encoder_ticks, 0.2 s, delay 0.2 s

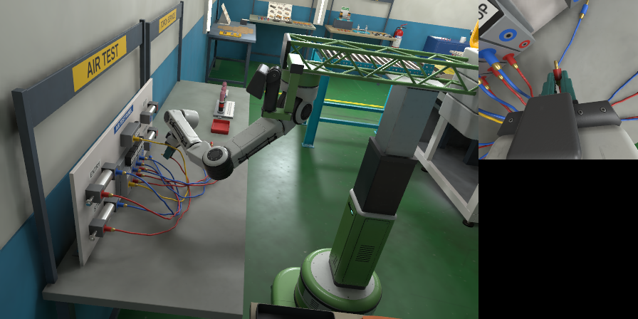R joints -46 63 87 106 -51 -79 -34, 828 -118 125, 38 -17 -91, -40 -92 0, 14. Torso joints 523. Base. Camera 545 1331 953, -2 -87 -49, -99 -4 12
1526,2765,3042,3250,1469,1153,1661,14,523,0,0,2048

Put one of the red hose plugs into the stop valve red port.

1560,2744,3014,3177,1544,1117,1513,0,523,0,0,2048
